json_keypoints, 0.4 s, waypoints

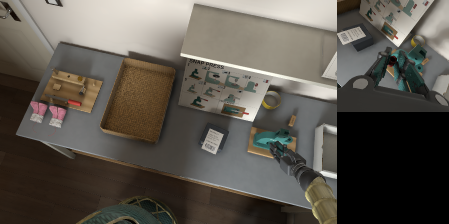R 739 -271 232, 44 59 -68, 80 -60 -1, 18. Base. Camera 239 -36 1370, 29 20 -94, 60 -80 1
{"arm": {"points": [686.5, -341.5, 313.8, 723.7, -259.6, 232.1, 754.1, -282.5, 231.8]}, "base": [0.0, 0.0, 0.000]}

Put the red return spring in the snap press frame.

{"arm": {"points": [773.4, -432.1, 311.9, 773.2, -337.5, 236.6, 802.7, -342.3, 236.4]}, "base": [0.0, 0.0, 0.001]}
